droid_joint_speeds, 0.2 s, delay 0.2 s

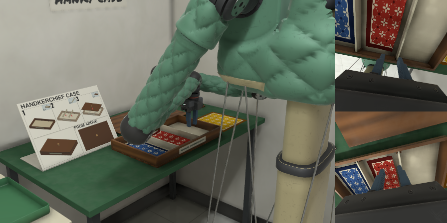R joints 18 27 -34 103 33 -101 40, 670 -192 112, 0 1 -100, -7 -100 -1, 35. L joints 32 11 -76 105 33 -101 78, 463 -179 112, 0 0 -100, -6 -100 0, 35. Torso joints 944. Base. Camera -465 1204 726, 58 -75 -32, -79 -61 -1

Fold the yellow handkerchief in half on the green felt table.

[0.00, 0.00, 0.00, 0.00, 0.00, 0.00, 0.00, 0.68, 0.00, 0.00, 0.00, 0.00, 0.00, 0.00, 0.00, 0.68, 0.000, 0.000, 0.006, -0.06]
